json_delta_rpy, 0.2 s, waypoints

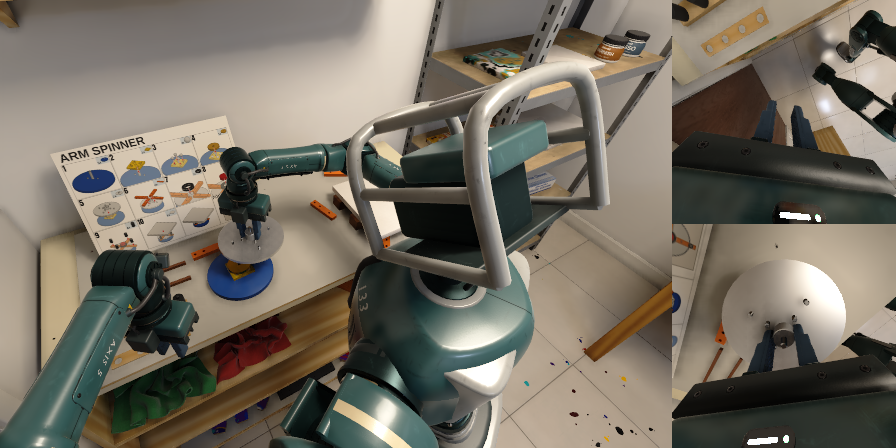R 498 -106 118, 0 -1 -100, -95 -31 0, 27. L 389 220 188, 0 0 -100, -92 -38 0, 22. Base. Camera 41 331 771, 31 -63 -71, -87 -49 5

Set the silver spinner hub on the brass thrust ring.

{"right": {"position": {"x": -1.1, "y": 47.3, "z": 2.0}, "rotation": {"roll": 0.5, "pitch": 0.1, "yaw": 0.5}, "grip": 0.16}, "left": {"position": {"x": 0.0, "y": 0.2, "z": -0.1}, "rotation": {"roll": -0.1, "pitch": 0.0, "yaw": 0.0}}}
